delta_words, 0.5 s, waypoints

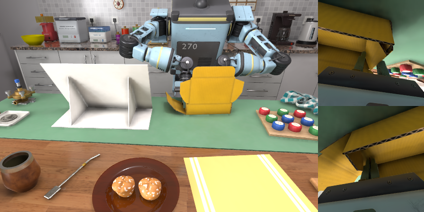R 133 419 847, -1 86 -51, 100 -1 -4, 2. L 328 404 856, 1 79 -61, 100 0 2, 30. Base. Camera 442, 0 44 90, 100 0 0

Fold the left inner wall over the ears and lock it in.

R right 1 down 6 near 1 tipright 1 open 2 L right 1 down 9 tipaway 1 tipright 1 close 1 B500500500
